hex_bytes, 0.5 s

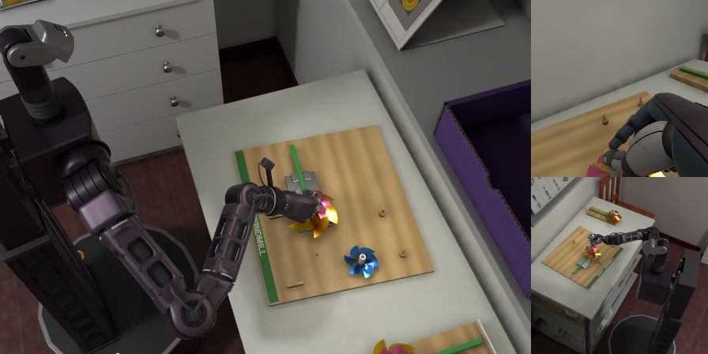R 100 1225 721, 37 67 65, 87 0 -50, 0, tips 13 32 105, 14 47 106, 5 36 63, -8 34 56, -18 33 50. Base. Camera 1358, -1 85 53, 100 1 0

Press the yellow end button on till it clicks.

7D77FB81C800800800FFF800800800800800800800800800800800800800800800800800800
